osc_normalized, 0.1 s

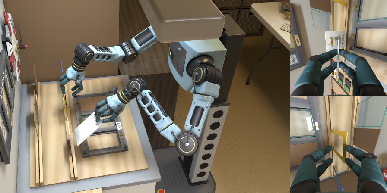R 609 -71 173, 38 0 -92, 92 0 38, 30, tips 19 -23 131, 19 23 131, -19 24 131, -19 -24 131. L 500 166 200, 73 0 -68, -68 -1 -73, 0, tips 19 6 131, 19 -7 131, -19 -8 130, -19 6 130. Base. Camera 628 1214 1233, -22 -72 -65, -97 24 6

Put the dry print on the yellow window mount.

[0.021, 0.004, -0.042, 0.000, 0.000, 0.000, 0.47, 0.000, 0.000, 0.000, 0.000, 0.000, 0.000, 0.000, 0.000, 0.000, 0.000, 0.000, 0.000, -0.028, 0.067, -0.016, -0.006, -0.046, -0.008, 1.00, 0.000, 0.000, 0.000, 0.000, 0.000, 0.000, 0.000, 0.000, 0.000, 0.000, 0.000, 0.000, 0.000, 0.000, 0.000]
